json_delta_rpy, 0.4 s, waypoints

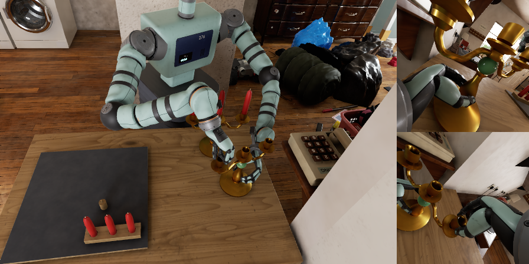R 566 -237 190, 4 -3 -100, 100 8 4, 12, tips 5 22 105, 18 55 106, 5 38 58. L 585 -137 53, -14 -95 -26, -99 15 1, 31, tips 13 -16 105, 18 -59 105, 4 -60 105. Base. Camera 884 -623 790, -53 47 -71, 61 79 7

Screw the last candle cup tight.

{"right": {"position": {"x": 0.2, "y": -0.3, "z": -0.3}, "grip": 0.16, "thumb": {"thumb_x": 8.6, "thumb_y": -2.5, "thumb_z": -0.9}, "index": {"index_x": -6.3, "index_y": 3.3, "index_z": -1.0}, "middle": {"middle_x": 0.0, "middle_y": 0.0, "middle_z": -0.7}}, "left": {"position": {"x": -0.4, "y": -0.6, "z": -1.6}, "rotation": {"roll": 0.1, "pitch": -0.2, "yaw": -0.1}, "grip": 0.20, "thumb": {"thumb_x": -2.8, "thumb_y": -19.7, "thumb_z": -4.9}, "index": {"index_x": 0.2, "index_y": 10.5, "index_z": -2.9}, "middle": {"middle_x": 0.0, "middle_y": 7.9, "middle_z": -2.8}}}
